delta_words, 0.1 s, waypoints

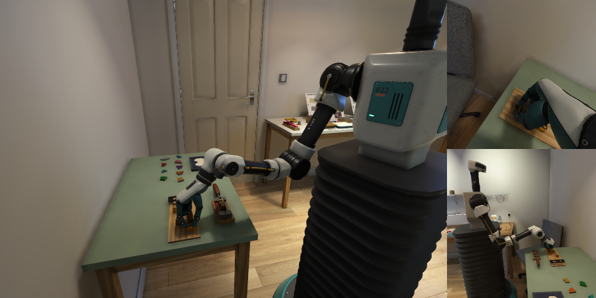R -109 464 538, 5 96 -29, -96 -3 -28, 4, tips 15 33 124, 16 61 124, 7 44 68, -10 41 60, -21 40 55. Camera 1280, 0 36 93, 100 0 0

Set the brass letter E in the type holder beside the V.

R right 6 up 24 away 3 tipaway 0 close 4t501506498i501495499m500500500r500500501l500500500
